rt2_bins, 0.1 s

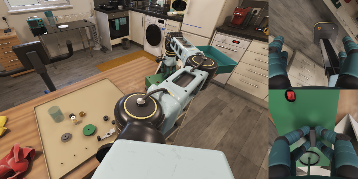R -61 -755 118, 0 0 -100, 42 -91 0, 7, tips 19 -13 130, 19 10 131, -19 12 130, -19 -12 131. L 328 226 282, 0 0 -100, 0 -100 0, 112, tips 19 66 131, 19 -66 131, -19 -66 131, -19 66 131. Base. Head -83 41. Camera 61 -86 565, 9 -75 -66, -99 -12 0

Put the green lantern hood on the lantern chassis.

0 127 128 126 128 128 128 255 128 128 128 128 128 128 128 128 128 128 128 128 128 128 128 128 128 128 0 128 128 128 128 128 128 128 128 128 128 128 128 128 128 128 128 128
